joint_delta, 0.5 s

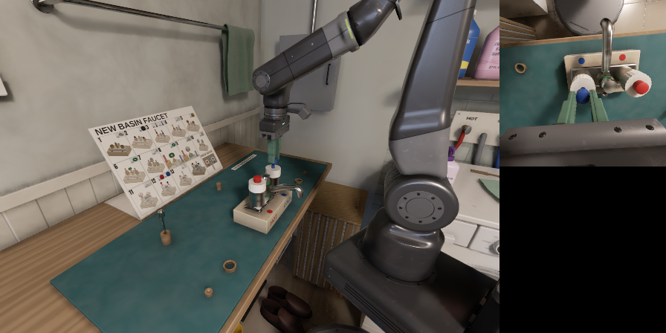R joints -28 15 104 0 61 1, 405 107 174, 0 0 -100, -44 90 0, 21. Torso joints 485. Base. Camera -89 521 441, 76 -50 -42, -55 -83 0

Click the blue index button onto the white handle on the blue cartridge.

R500508506500486500479
